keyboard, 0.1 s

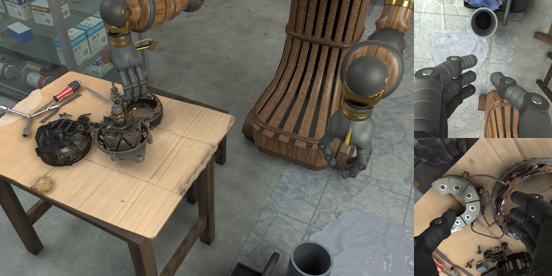R -238 680 956, 0 100 0, 49 0 -87, 72, tips 0 -46 145, 23 44 146, 0 43 147, -23 44 146. L 288 665 631, 0 100 0, -88 0 48, 18, tips 0 19 145, 23 -17 146, 0 -17 146, -23 -17 146. Camera 1242, -1 68 74, 100 2 0

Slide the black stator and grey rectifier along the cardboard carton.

R> f7
